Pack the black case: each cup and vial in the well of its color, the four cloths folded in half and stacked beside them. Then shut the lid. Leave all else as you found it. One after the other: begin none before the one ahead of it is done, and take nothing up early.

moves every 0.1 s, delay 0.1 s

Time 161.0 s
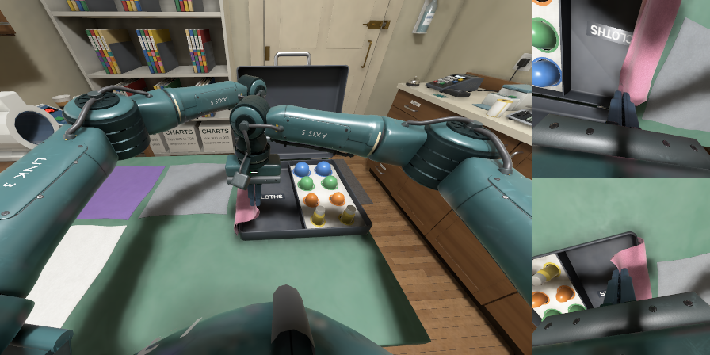C541 R493588326500600500400500495002e566538305 L490588372500600500400500495002e440532317 E506540

R512509500 L513509500
R513509500 L513509500
R513509501 L513508501
R513508501 L513509501
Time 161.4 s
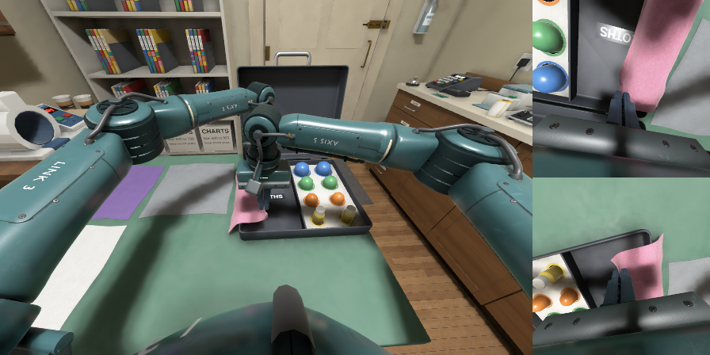C541 R498592327500600500400500495002e571540304 L496591372500600500400500495002e446534317 E506540

R512508501 L513509501
R513509500 L513509501
R513510500 L512509501
R513509501 L512509501
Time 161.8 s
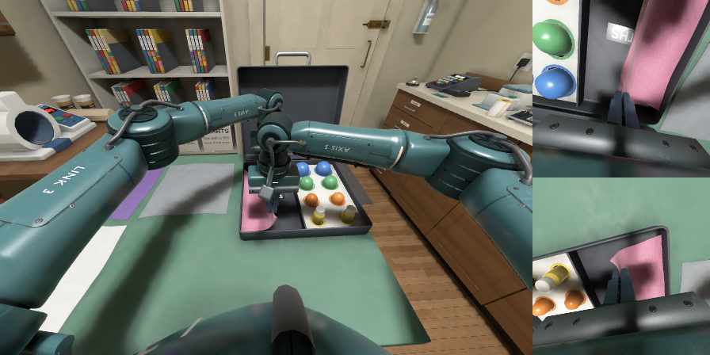C541 R504595327500600500400500495002e576542303 L501595373500600500400500495002e452537317 E506540

R512509501 L512509501
R512509501 L512509501
R512509500 L513509500
R512508500 L512508500
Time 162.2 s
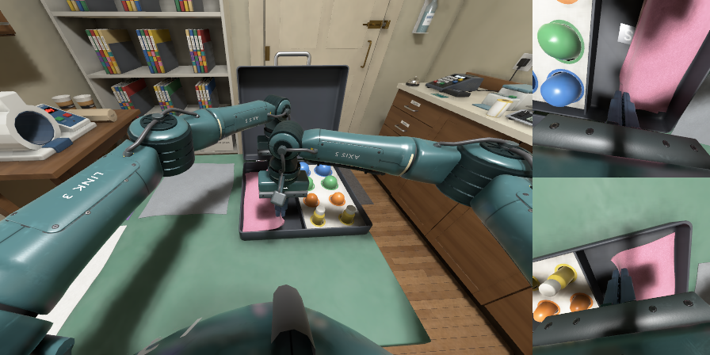C541 R509599327500600500400500494002e581544301 L506599373500600500400500495002e459540316 E506540

R510507500 L510507501
R508505501 L507506501
R505504500 L505505501
R503502500
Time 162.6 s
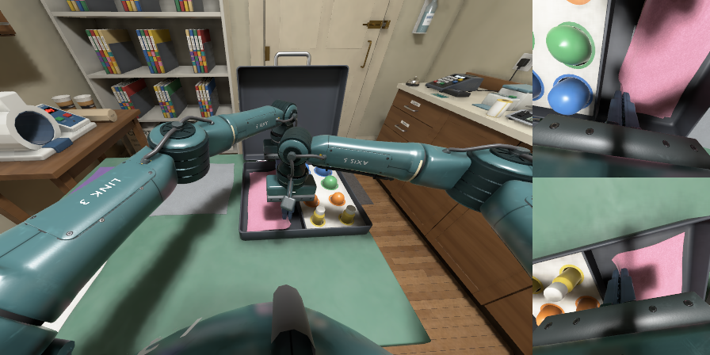C541 R513602327500600500400500494002e584545300 L510602373500600500400500495002e465542314 E506540

L501501500
hold
hold
R500500500500500500514 L500500500500500500514
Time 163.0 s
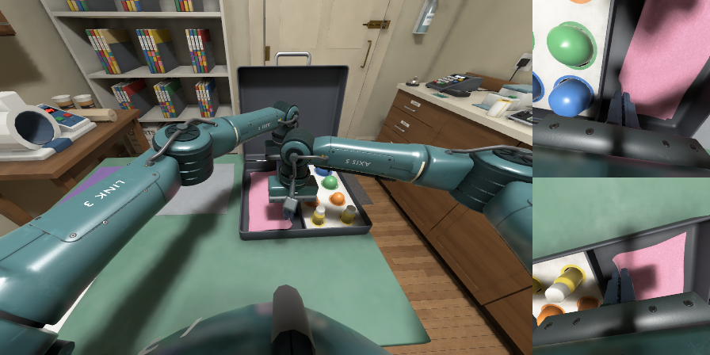C541 R513602327500600500400500494002e584545300 L511602373500600500400500495002e465542314 E506540

hold
hold
hold
R500497500 L500497500
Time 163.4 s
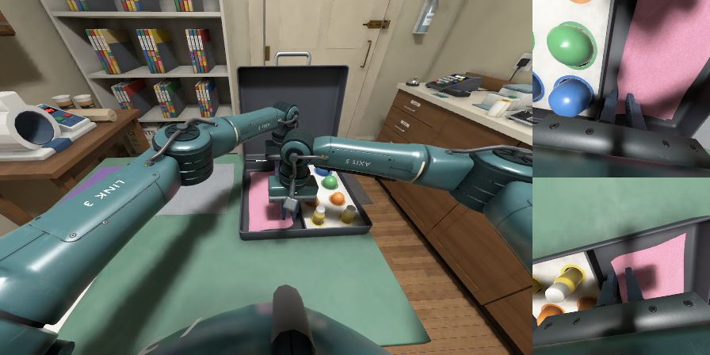C541 R513602327500600500400500494016e584545300 L511602373500600500400500495016e465542314 E506540

R500491500 L500491500
R500483500 L501483500
R501477500501501500500 L501477500
R498474500501501500528 L498474500500500500528
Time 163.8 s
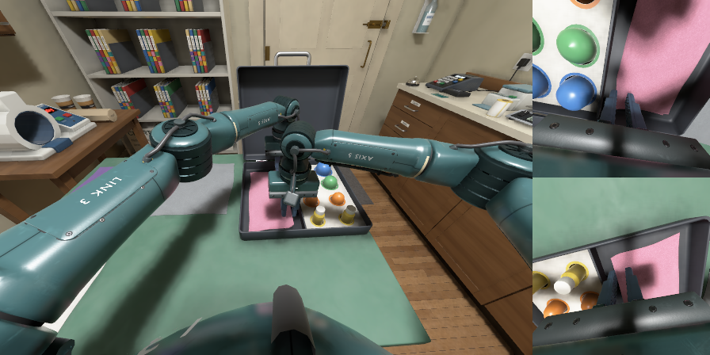C541 R513596327500600500400500495016e584542300 L511596373500600500400500495016e465539314 E506540

R494474500501500500500 L493474500501500500500
R489476500 L489475500
R486477499502500500500 L486477499502500500500
R483479499 L484479499
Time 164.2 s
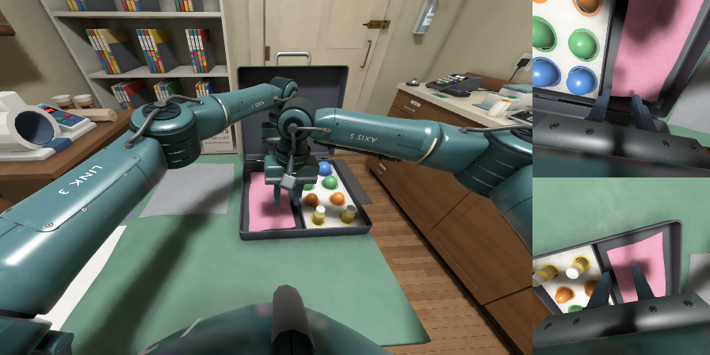C541 R510587327500600502400500495041e582538301 L508586373500600501400500495043e461534315 E506540

R481482499502500500500 L481482499502500500500
R479486499502500500500 L479486499502500500500
R476490499503500500500 L476490499502500501500
R474492499503500500500 L474492499502500501500
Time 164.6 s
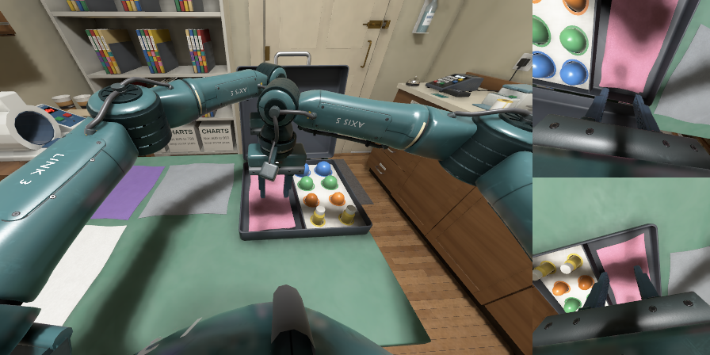C541 R500579327500600506400500495044e573533303 L498579373500600505400500494044e446527316 E506540

R473493498503500500500 L473493499503500500500
R474494498 L474493499503500500500e470491497
R477495499502500500500 L477494499502500500500e476491496
R482495499502500501500 L482495499501500500500
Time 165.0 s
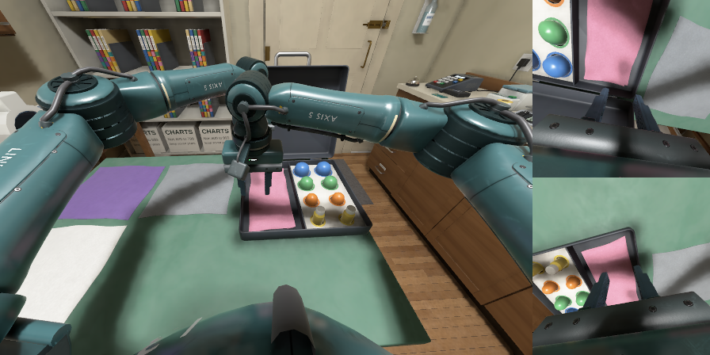C541 R489576326500600509400501495044e563530305 L487576372500600509400500494044e434524315 E506540

R486496499502500501500 L486497499501500500500
R491498500 L491498499
hold
hold
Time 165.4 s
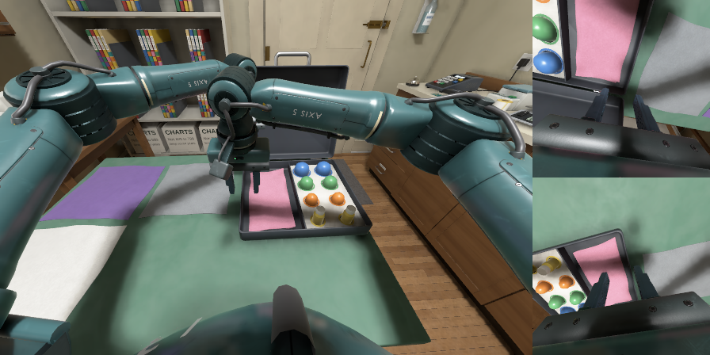C541 R485575326499599511400500495044e559529305 L483575372500599510400500495044e429523314 E506540

hold
hold
L500500500 B500501500
B499505500
B498511500
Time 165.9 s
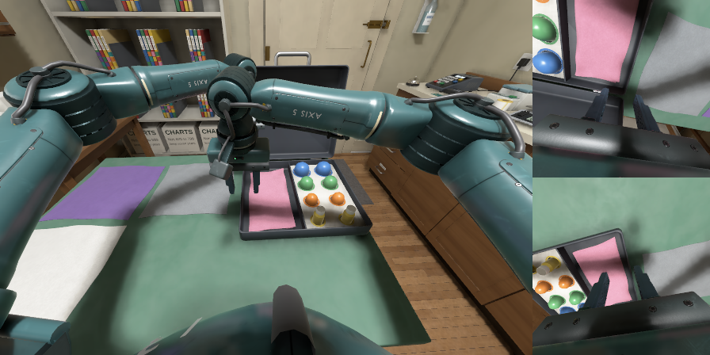C541 R485575326499599511400500495044e559529305 L483575372499599510400500494044e429523314 E506540

B497517499
B496523499
B494527499
B494530499
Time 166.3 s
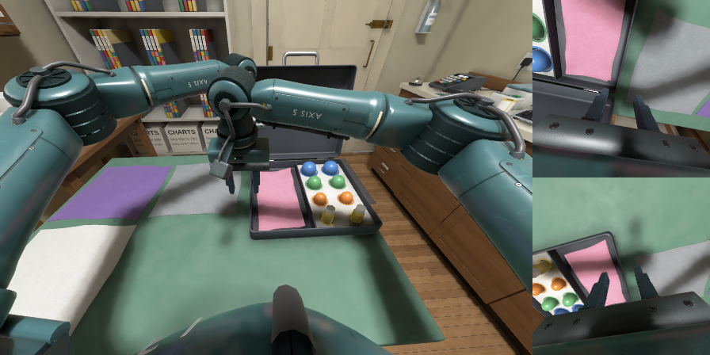C541 R485575326499599511400500495044e559529305 L483575372499599510400500494044e429523314 E506540

B494533498
B493535498
B493537499
B493536499
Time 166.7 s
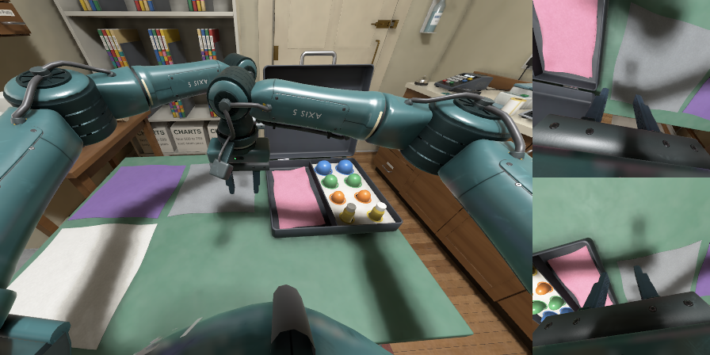C541 R485575326499599511400500495044e559529305 L483575372500599510400500494044e429523315 E506540

B493535499
B493533499
B494530499
B495526499
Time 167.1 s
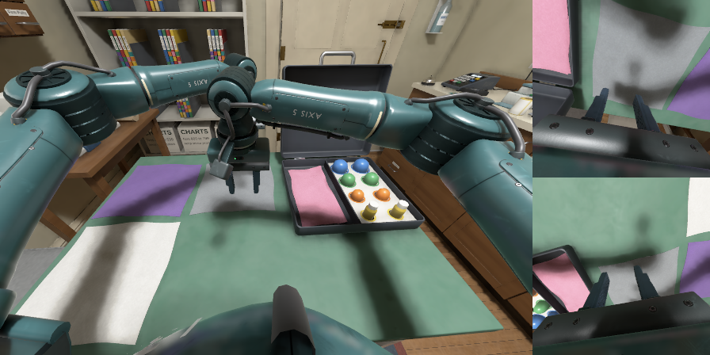C541 R485575326499599511400500495044e560529305 L483575372500599510400500494044e429523315 E506540

B496522499
B497517499
B498511499
B499505500
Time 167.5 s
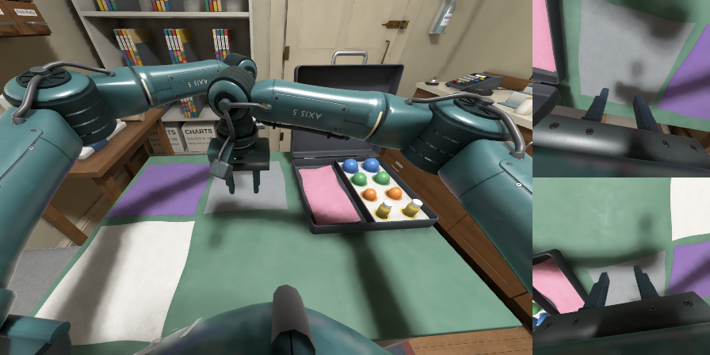C541 R485575326499599511400500495044e560529305 L483575372500599510400500494044e429523314 E506540

hold
hold
hold
hold
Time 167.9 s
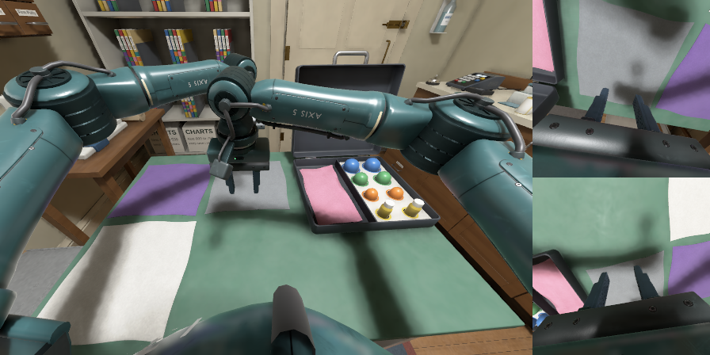C541 R485575326499599511400500495044e559529305 L483575372500599510400500494044e429523314 E506540

R500505505501500500500 L500505505501500500500
R499510510 L499511510502500500500
R499516516502500500500 L499517515502500500500
R498520519503500500500 L499519518503500500500
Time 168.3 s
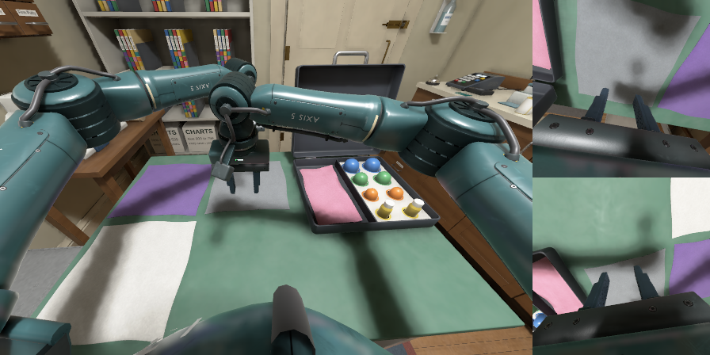C541 R485579330499599513400500495044e559531305 L483579376500599512400500494044e431525315 E506540

R499522521503500500500 L499521520503500500500
R498521521503500501500 L498522520504500501500
R499521521504499501500 L499522519504500501500
R499521520504499500500 L499522519504500500500
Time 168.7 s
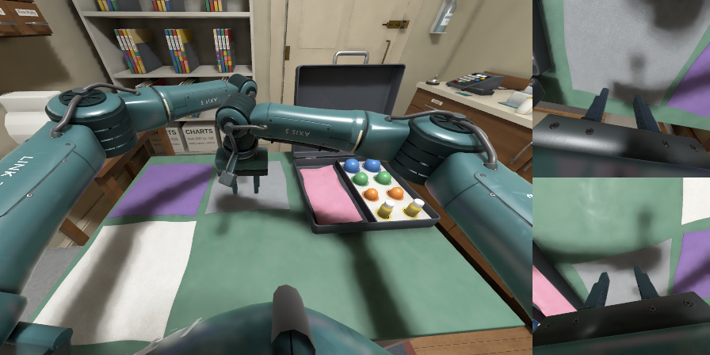C541 R485588339499599517400500495044e557536306 L482588384499599517400500494044e435531317 E506540

R499523517503500500500 L499523517
R499524514502500500500 L498524513502500500500
R500523509 L500522509
R499520505501500500500 L500520505
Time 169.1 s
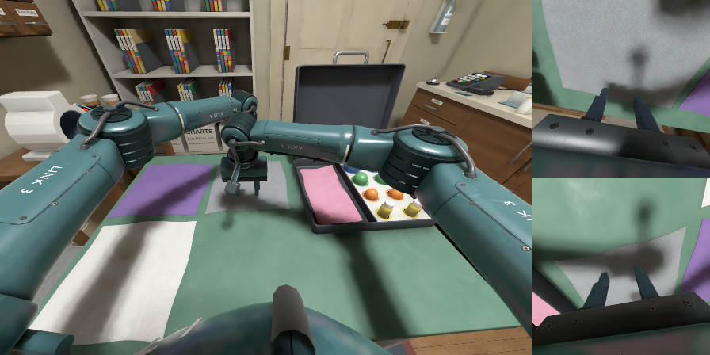C541 R484598345499598520400500494044e555541306 L482598390499598520400500495044e440537317 E506540

R500516502 L500517502501500500500
R500512501 L500512500
R500507500 L500506499
L500502500
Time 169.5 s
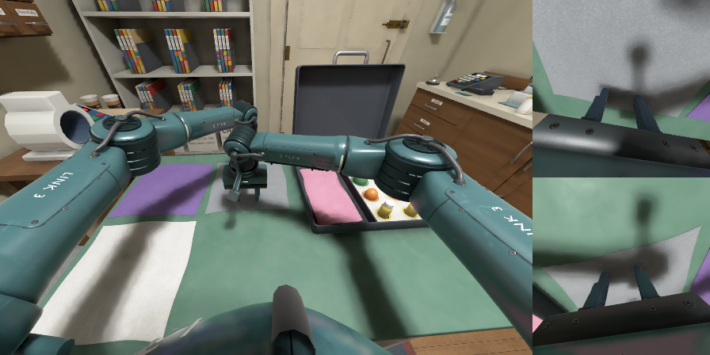C541 R484604346499598521400500494044e555544306 L482604390499598521400500495044e440540318 E506540

hold
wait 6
R500501500
R500502500 L500502500
R500503500 L500503500
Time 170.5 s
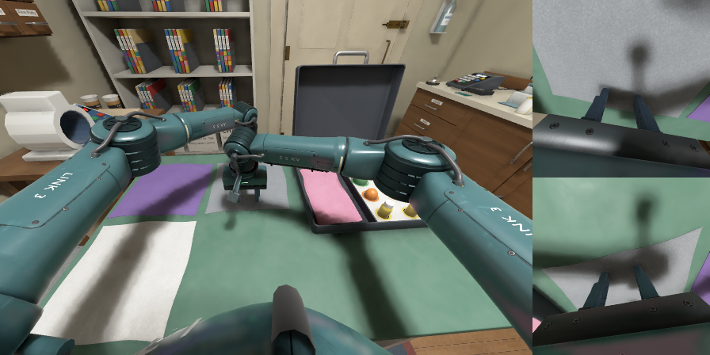C541 R484604345499598521400500494044e555544306 L482604390499598521400500495044e440540318 E506540

R500504500 L500504500
R500504500 L500503500
R500504500 L500504500
hold
hold
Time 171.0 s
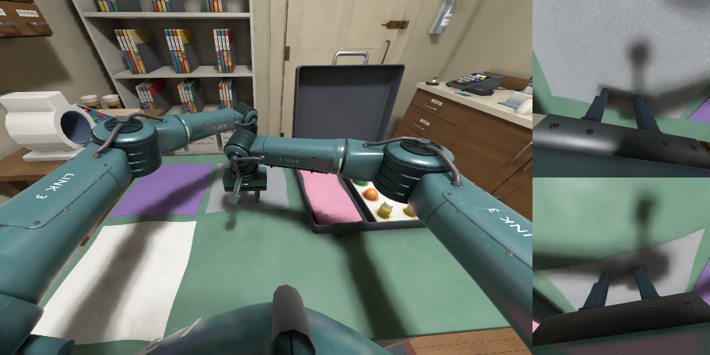C541 R484605346499598521400500494044e554544306 L482604391499598521400500495044e440541318 E506540

L500505500
hold
hold
R500504500500500500493 L500504500499500500493
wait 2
R499503500 L500505500
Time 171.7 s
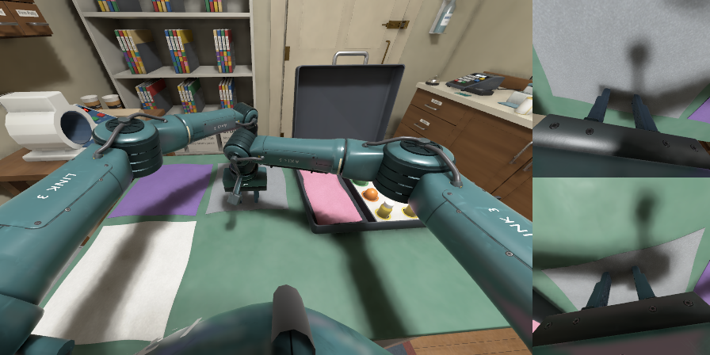C541 R484605346500598521400501494038e554544306 L482604391498598521400500495037e441541318 E506540

R499503500499500501493 L500505500500500500494
hold
hold
R499504500 L500504500
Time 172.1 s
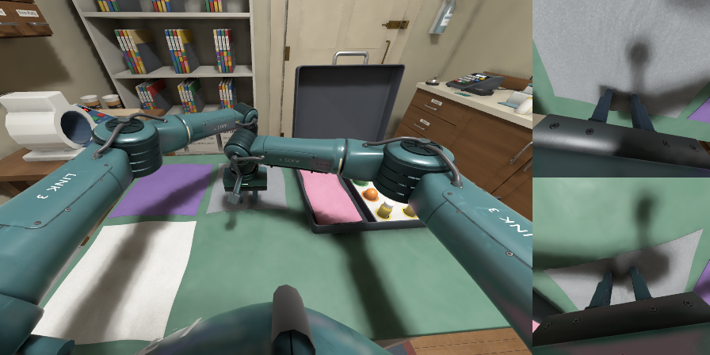C541 R484605346499598521400500494031e554544306 L482604391498598521400500495032e441541318 E506540

R499504500500500500494 L500504500500500500493
hold
R499503500
R500501501500500500500 L500501501
hold
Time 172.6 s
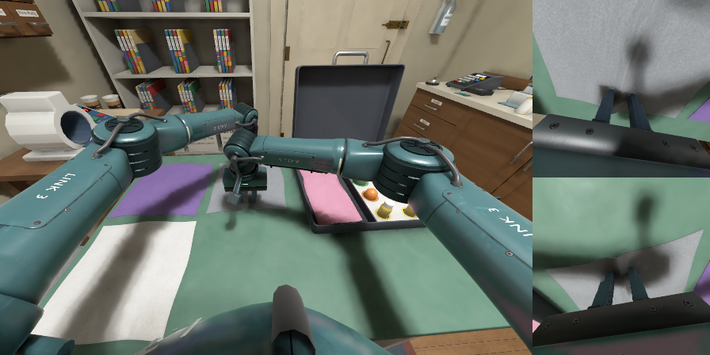C541 R484605346500598521400501495026e554544306 L482604391498598522400500495025e441541318 E506540

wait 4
R500502500 L500502500
L500503500
R500503500
L500504500
R500504500
R500504501500500500492 L500504500500500500493
hold
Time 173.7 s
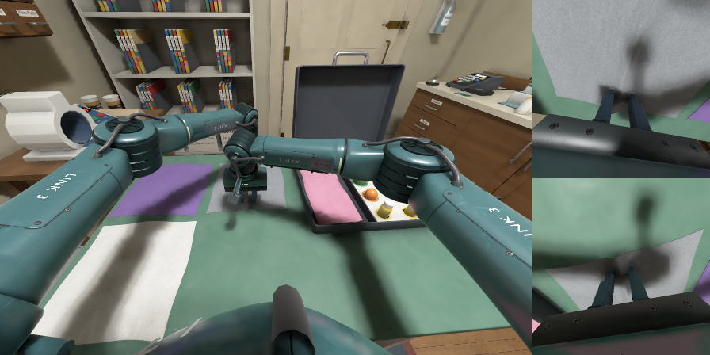C541 R484605346500598521400501495026e554544306 L482604391498598522400500495025e441541318 E506540

L500505500
hold
R499503500499500500494 L500504500499500500493
hold
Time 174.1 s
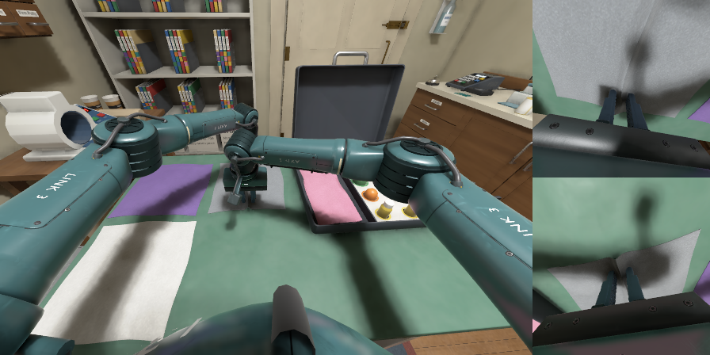C541 R484605346500598521400501495014e554544306 L482604391498598522400500495014e441541318 E506540

R500504500
L500505500500500500500
R500503500500500500494 L500505500500500500494
R500504500500500500494 L500504500500500500494
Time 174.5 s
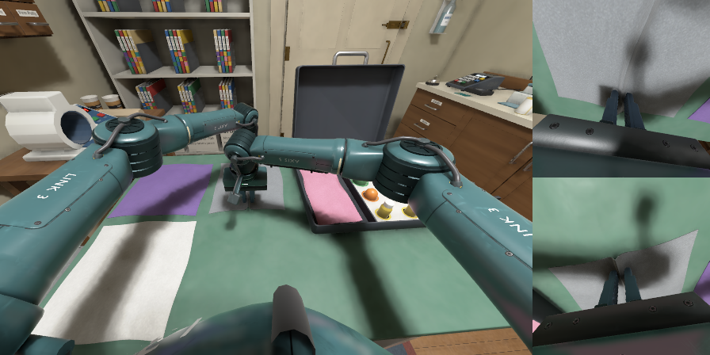C541 R484605346500598521400501495004e554544306 L482604391498598522400500494005e441541318 E506540

R500504500500500500495
hold
hold
R500503500
hold
R500504500
hold
hold
hold
L500505500
hold
R500503500
hold
R500504500 L500504500
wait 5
L500505500
hold
hold
L499504500
hold
hold
